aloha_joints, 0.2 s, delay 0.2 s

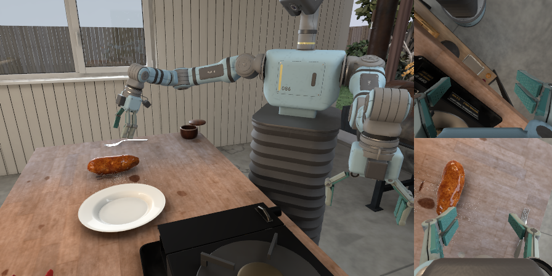R joints 14 76 85 62 -86 19, 377 -602 120, 27 -25 -93, -45 -89 11, 101. L joints 69 0 46 0 -114 0, 552 211 111, 0 0 -100, 0 100 0, 120. Torso joints 401. Camera 1137 119 457, -85 -40 -35, -42 91 0
[1.198, -0.001, 0.799, -0.002, -1.996, 0.001, 1.00, 0.249, 1.328, 1.480, 1.081, -1.497, 0.338, 0.84, 0.401]

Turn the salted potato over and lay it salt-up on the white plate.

[1.197, -0.001, 0.801, -0.001, -1.998, 0.001, 1.00, 0.336, 1.055, 1.688, 0.680, -1.559, 0.679, 0.84, 0.401]
